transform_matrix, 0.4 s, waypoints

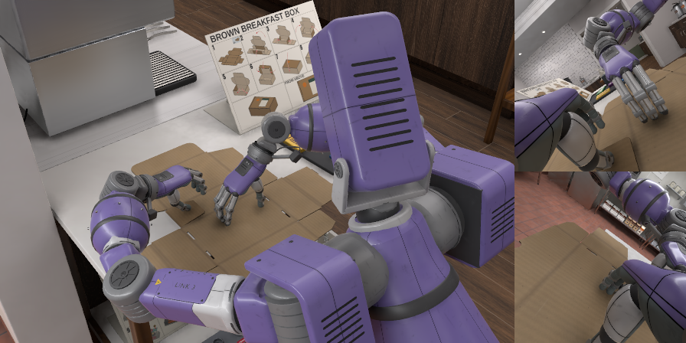R 524 -32 876, 1 2 -100, 2 100 2, 89, tips 14 -6 124, 21 98 125, 4 99 125, -12 99 122. L 621 48 896, 6 -47 -88, -11 88 -47, 37, tips 15 -22 125, 21 -74 125, 4 -74 125, -12 -75 122. Base. Camera -320 569 1783, 63 -48 -60, -62 -79 -2
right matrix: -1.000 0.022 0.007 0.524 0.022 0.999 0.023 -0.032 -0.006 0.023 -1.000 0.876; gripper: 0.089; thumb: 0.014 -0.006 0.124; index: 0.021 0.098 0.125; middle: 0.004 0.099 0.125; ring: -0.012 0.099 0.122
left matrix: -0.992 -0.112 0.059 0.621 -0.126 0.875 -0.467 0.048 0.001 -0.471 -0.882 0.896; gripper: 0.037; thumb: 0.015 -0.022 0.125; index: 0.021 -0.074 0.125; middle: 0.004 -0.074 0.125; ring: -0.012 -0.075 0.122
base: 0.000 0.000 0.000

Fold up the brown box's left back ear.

right matrix: -1.000 0.018 0.003 0.524 0.018 0.999 0.033 -0.033 -0.002 0.033 -0.999 0.868; gripper: 0.074; thumb: 0.016 0.000 0.126; index: 0.021 0.099 0.126; middle: 0.003 0.097 0.126
left matrix: -0.992 -0.112 0.059 0.622 -0.127 0.873 -0.472 0.079 0.001 -0.475 -0.880 0.926; gripper: 0.041; thumb: 0.015 -0.019 0.124; index: 0.021 -0.075 0.125
